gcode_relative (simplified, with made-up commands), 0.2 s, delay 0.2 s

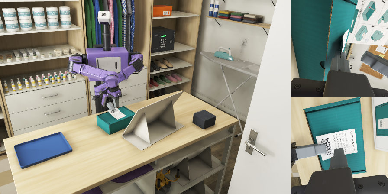R 590 -8 153, -7 15 -99, 89 46 0, 0. L 538 -27 94, 88 34 -34, 30 16 94, 0. Base. Camera 2028 -218 923, -87 25 -44, 26 97 4

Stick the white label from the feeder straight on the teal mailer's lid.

T1 G91 G1 X-0.9 Y0.3 Z-15.1 A0.0 B0.0 C0.0 S0.8
T2 G91 G1 X0.0 Y0.0 Z0.0 A0.0 B0.0 C0.0 S0.9
